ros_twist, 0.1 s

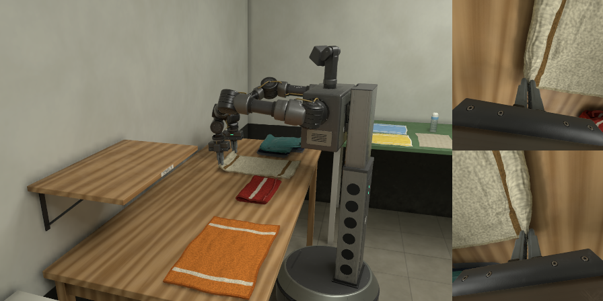R 607 -71 46, -8 0 -100, 99 14 -8, 5. L 581 155 47, -7 -1 -100, -99 -14 7, 4. Base. Camera -377 1922 765, 44 -84 -31, -89 -46 -2

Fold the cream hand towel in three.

right_twist: {linear: {x: -0.062, y: -0.009, z: 0.091}, angular: {x: -0.01, y: 0.04, z: 0.02}}
right_gripper: {position: 0.004}
left_twist: {linear: {x: -0.054, y: -0.008, z: 0.090}, angular: {x: 0.04, y: 0.10, z: 0.00}}
left_gripper: {position: 0.002}
cmd_vel: {linear: {x: 0.000, y: 0.000}, angular: {z: 0.00}}
